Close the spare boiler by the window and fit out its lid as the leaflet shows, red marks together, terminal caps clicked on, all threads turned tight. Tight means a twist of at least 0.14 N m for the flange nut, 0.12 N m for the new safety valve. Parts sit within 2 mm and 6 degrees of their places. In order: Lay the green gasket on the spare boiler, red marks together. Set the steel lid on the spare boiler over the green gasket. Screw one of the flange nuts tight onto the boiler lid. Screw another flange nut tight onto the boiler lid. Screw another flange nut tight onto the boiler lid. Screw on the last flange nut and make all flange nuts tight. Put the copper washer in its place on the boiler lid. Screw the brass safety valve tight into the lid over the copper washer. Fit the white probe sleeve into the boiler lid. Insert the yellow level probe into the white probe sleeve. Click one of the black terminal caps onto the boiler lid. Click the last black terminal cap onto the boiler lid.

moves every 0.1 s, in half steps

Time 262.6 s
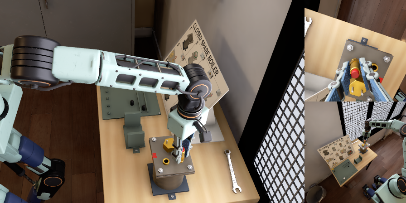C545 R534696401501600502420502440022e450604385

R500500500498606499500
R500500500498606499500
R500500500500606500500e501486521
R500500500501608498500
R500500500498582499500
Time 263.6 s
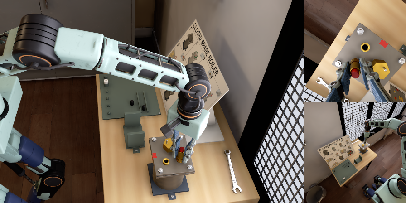C545 R534696401501600501414500551022e450599393

R500500500500500500510
R500500500500500500508
hold
hold
R500498500500476500500e499506489
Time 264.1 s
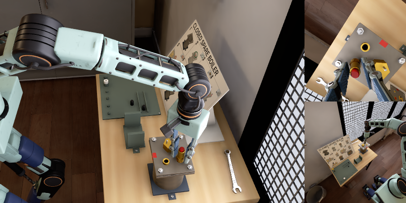C545 R534696401501600501414500551030e450599393

R500498500500436500500
R500500500500408500500
R502498501500400500500e498514477
R500498500500398500500
R500500500500400500500
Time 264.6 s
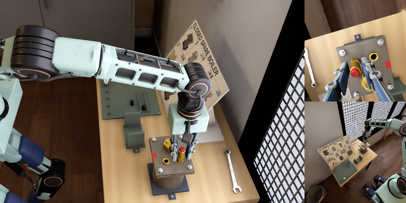C545 R534695401501600501401502484030e450602387

R500500500500398500500e500518477
R500500500499400502500
R501502498499400502500
R501500502500398500500e499518479
R500500500500398500500
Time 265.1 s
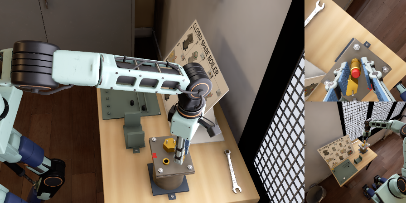C545 R534695401501600501464501407030e450607382

R499500498500398500500
R500502500500400500500e501520482
R500500500500400500500
R500500500499398502500
R500500500499398502500e501520488
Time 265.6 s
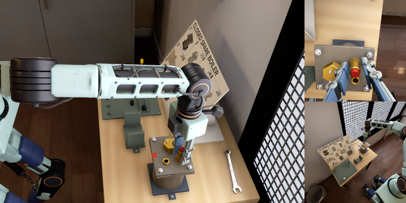C545 R534695400501600501555500417030e450611378

R499502502500398500500
R500502500500398500500e500520485
R500500500500400500500
R500502500500400500500e501520488
R500502500500398500500
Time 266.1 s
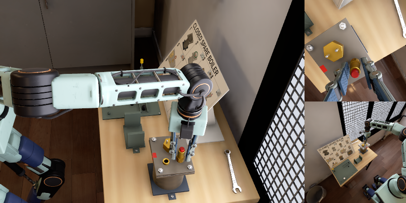C545 R534695400501600502600499497030e450617374

R500502500498400499500e503520490
R502500501500422500500
R500502500500462500500
hold
hold
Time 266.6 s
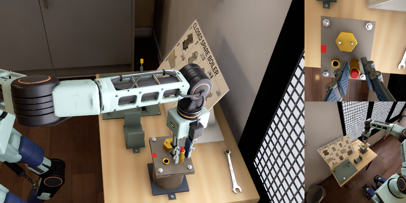C545 R534695400502600501587498549030e450620373

hold
R500500500500500500470
hold
hold
hold
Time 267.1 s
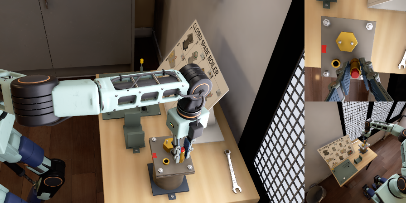C545 R534695400502600501587498549022e450620373

hold
hold
R500498500500522500500
R500498500500564500500
R500498500500592500500e500486508
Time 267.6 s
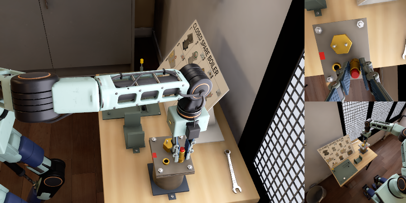C545 R534695400501600501598498520022e450618373

R500498500500600500500
R500498500500600500500
R500498500501600498500e498482508
R500498500501600498500
R500498500500600500500
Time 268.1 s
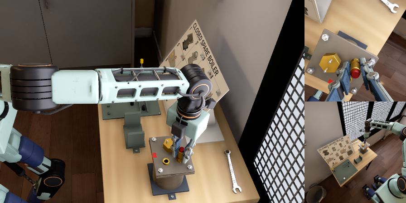C545 R534696400501600501580500440022e450614376

R500498500500602500500e500482515
R500498500500600500500
R500498500500602500500
R500498500500602500500e498484514
R500498500500600500500
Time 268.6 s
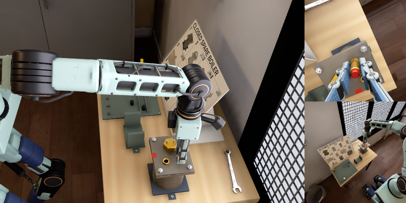C545 R534696401501600501488502401022e450609380

R500498500500602500500
R500498500501602498500e502480517
R500498500501602498500
R500498500500602500500e500484516
R500498500500602500500
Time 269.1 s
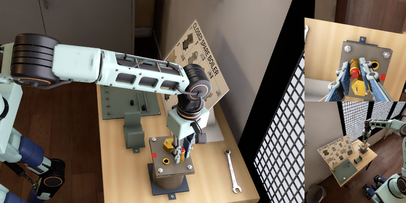C545 R534696401501600501417502444022e450604385

R500498500500602500500
R500498500500602500500e501486521
R500498500498602499500
R500498500498604499500
R500500500500582500500e502492515
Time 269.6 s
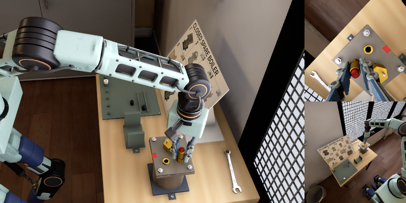C545 R534696401501600501409500542022e450600391

R500500500500540500500
R500500500501512498500
R500500500
hold
R500500500500502500510
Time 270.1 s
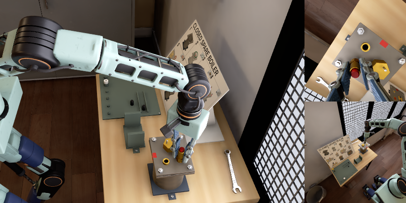C545 R534696401501600502414500550022e450600392

R500500500500502500508
hold
hold
R500500500500474500500
R500498500500430500500
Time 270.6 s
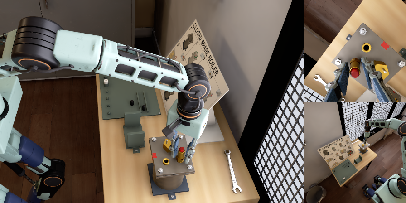C545 R534696401501600502407501538030e450600391

R499498498500400500500e498512479
R500496500500392500500
R500496500500390500500e499518475
R500498500500390500500
R500498500500390500500e500518477
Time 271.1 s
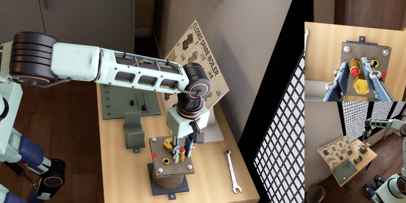C545 R534695401502600502420502441030e449604385

R500498500498388501500
R500496500498390499500e499518479
R500498500500392500500
R500498500500390500500
R500498500499388502500e501520482
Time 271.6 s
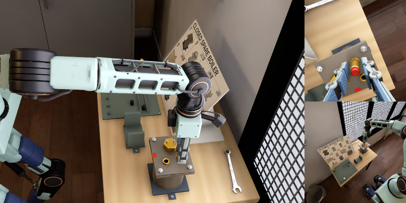C545 R534694401502600501510501401030e449608380

R500498500499414502500
R501498498500460500500
hold
hold
hold
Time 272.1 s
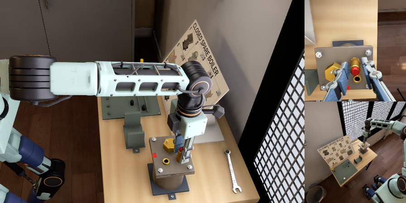C545 R534693400502600501538500407030e449610378

R500484500
R499462502
R499434502
R496418505502498501500e489474509
R485414523502494499500e479466507
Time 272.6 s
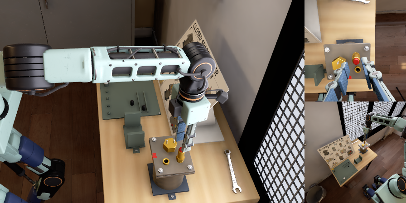C545 R533678401502600502539501408030e447605380

R471424546503492497500e470456504
R456442571504492495500e464452505
R448462585505492495500
R444482592507490498500
R443492594507490498500
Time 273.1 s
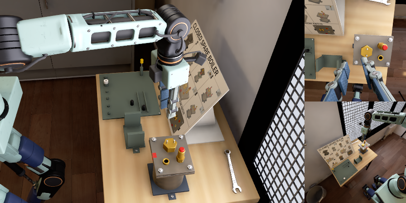C545 R520667422506600506547502412030e438593382

R443502594505492495500e473470507
R441506594505492495500e479476507
R441512594505490495500e485478510
R443516594505490495500
R443522594507490496500
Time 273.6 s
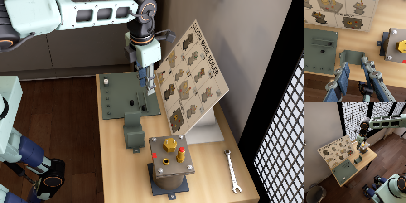C545 R504670448511599510554502416030e432585385

R444524591507492498500
R446526591505492495500e501490525
R446528593505490495500
R444532591505490495500
R445536589505492495500
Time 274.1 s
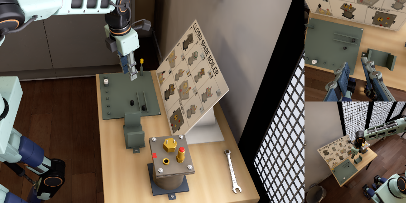C545 R489678473514598515561503421030e432581394

R445540589505492495500
R447540587506490493500e518496548
R448544585506490493500e521498553
R448548583505490495500e522500564
R451554582504490495500e522502572
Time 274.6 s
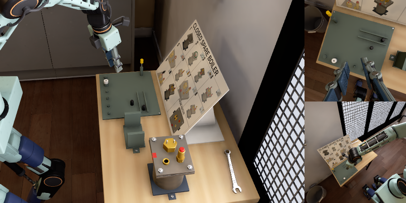C545 R475691497518596520568503427030e437579409

R454558577504492493500e521506576
R455568575506492493500
R458574569506492493500
R467578551504492493500
R475580537504492495500e523528575
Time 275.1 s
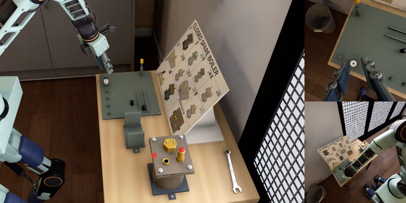C545 R464711514522594525573501432030e442583432

R488566520503494497500e524530550
R498546506e517522529
R501524498e509512513
R501508498501500498500e503504503
hold
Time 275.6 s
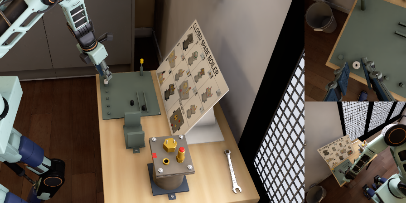C545 R463719516522594526574501433030e446588440

hold
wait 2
R502506501
R499514502
R499522502
R500528500
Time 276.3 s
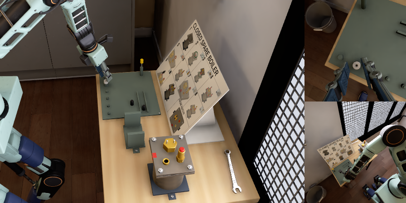C545 R463721516522594526574501433030e448589441

R501526498
R500520500
R500512500
R500504500
hold
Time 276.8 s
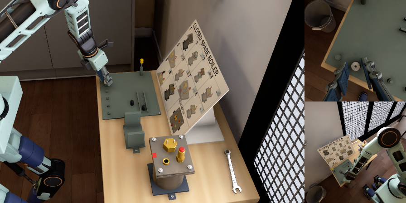C545 R463726516523594526574501433030e450592443

hold
R500500500500500500470
hold
hold
hold
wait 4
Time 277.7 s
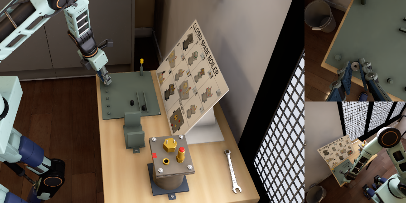C545 R463726516523594526574501433018e450592443

hold
hold
hold
hold
R500486500
R500472500
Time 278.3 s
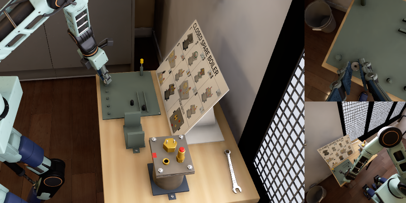C545 R463724516523594527574501433018e449592443

R501460498
R504452495500504500500
R508436486499508502500
R514424471499510502500e463458444
R523420454499512502500e461458431
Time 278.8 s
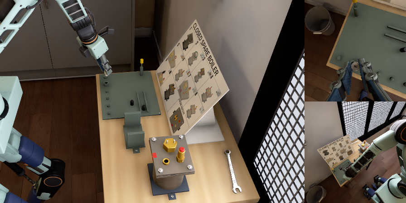C545 R465708511524594525570501429018e441582435

R531422440498514501500e456460426
R535428431498516501500e456466424
R537436425499516502500
R540440422499514502500
R541444420498514501500
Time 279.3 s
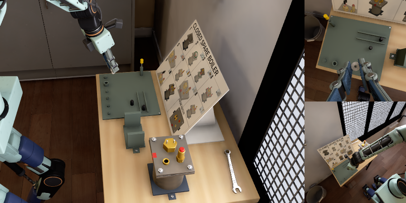C545 R475690492526594521560501420018e428572415

R543448418498514501500e459488439
R544450415498516499500e463494438
R545454411500516500500e466498443
R545458411500514500500e468500450
R547462411498514499500e471504453
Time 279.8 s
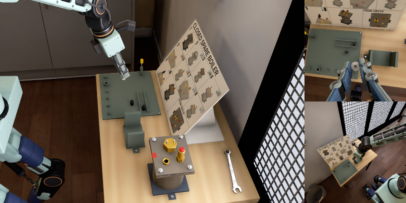C545 R485678471528594517550501413018e417570399

R547466411498516499500e476506458
R545468411498516499500e479508461
R546472409498516499500
R546474407500514500500
R548478407500514500500
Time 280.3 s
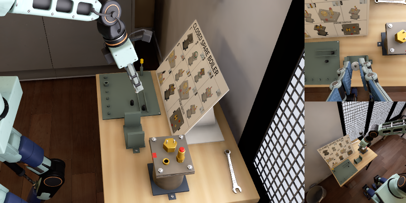C545 R499668444530595512536501407018e412573387

R549484404498516499500
R549488405498516499500e499516473
R547494405499516498500e502518469
R547502405499516498500e506520471
R548514407499514498500
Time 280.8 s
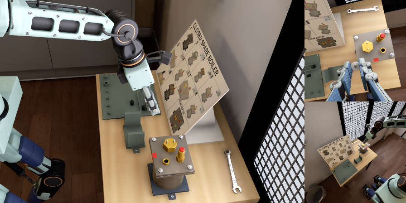C545 R512667418532594508522500403018e412578379

R548526409499514498500
R541542418499514498500
R536558429499516498500
R527574447499514496500e526528480
R517580469501512496500
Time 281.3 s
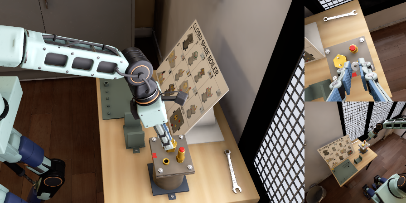C545 R522681399534594504510501400018e419586372

R506566487501508498500
R501544498499504498500
R499524502498502499500
hold
hold
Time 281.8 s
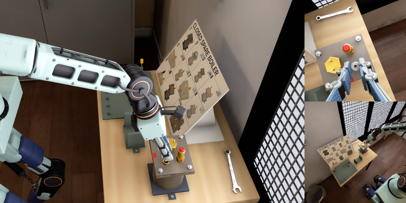C545 R523690398535594502506500400018e422588372

hold
R498506499
R496514499502500499500
R498518499
R501520498
R500520500
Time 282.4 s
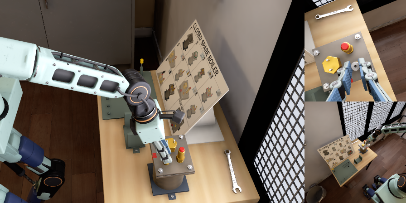C545 R522693398536593504507501400018e423589371

R500518500
R500512500
hold
hold
R500502500500500500510
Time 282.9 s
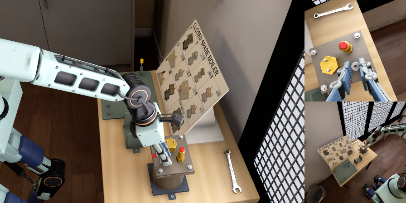C545 R522696398536593503506501400018e424590371

R500502500500500500509
hold
hold
hold
hold
R500484500
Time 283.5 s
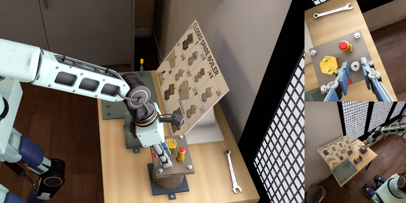C545 R522696398536593504506501400027e424590371

R499464502e488492499
R497440510500496500500e479486501
R496424522499492502500e475480508
R494426546499490502500e483476518
R491434570499488502500e489474526
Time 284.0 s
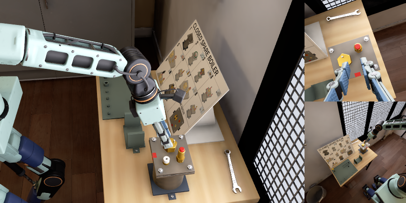C545 R521678405535594505512501401027e419585373

R486448589499486502500e498476531
R483462599500486500500e504478532
R483474601500488500500e509482534
R484480603500486500500
R484486605502486501500
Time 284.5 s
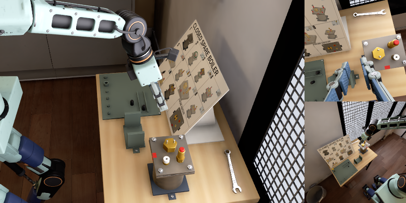C545 R517670429534594508524500403027e420579383

R484490605502486501500
R484494603500486500500e525496536
R484498605500486500497e530500535
R482502605502488501500e533502538
R482506605502488501500
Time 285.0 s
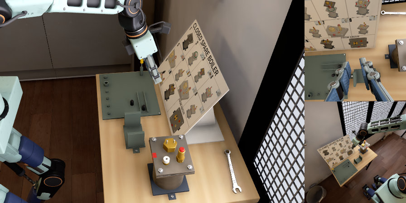C545 R511669461532594513537500407024e427578393

R483508607502486501500
R484510603502486501500
R482514603502486501500e539514546
R483518601501486498500e539516548
R484522605501486498500e540518552
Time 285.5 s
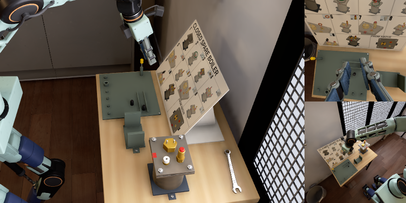C545 R507673489530594517548501412024e438581407

R484524605502486499500e541520557
R483526599502488499500e537524556
R484530597502488499500e536528559
R483538599501486498500e536532564
R484544595501486496500e534534565
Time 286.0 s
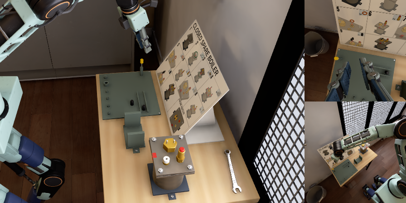C545 R502682516528594521559501419024e448588424

R486554589503486497500
R488562582502486499500
R489572563502488499500
R492574544502490499500
R497560520502492499500
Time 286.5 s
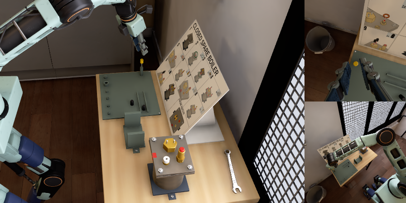C545 R500699534526593526567502426024e456599439

R500542506
R500522500e506512500
R501508498e503506497
Re501500496
hold
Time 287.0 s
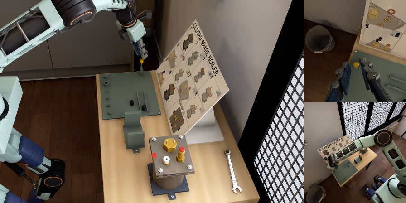C545 R500704534526593526568502426024e458602440

hold
R500506500
R500514500
R500526500
R500532500
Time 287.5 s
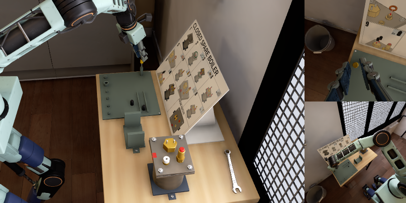C545 R500708534526593526568502426024e458603441

R500528500
R500522500
hold
hold
R500500500
hold
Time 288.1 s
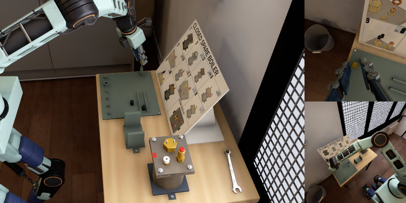C545 R500711534526593526568502426024e459605442

R500502500501500498476
R500500500
hold
hold
hold
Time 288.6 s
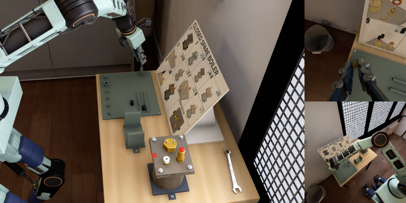C545 R500712534527593527568501426012e459605443

hold
hold
hold
R500484500
R500466500e497490487
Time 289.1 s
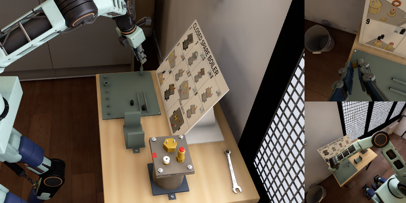C545 R500709534527592527568502427012e459604442

R501448498
R501440498
R501434498498502501500
R500430494499506502500
R504422476499510502500e478466473
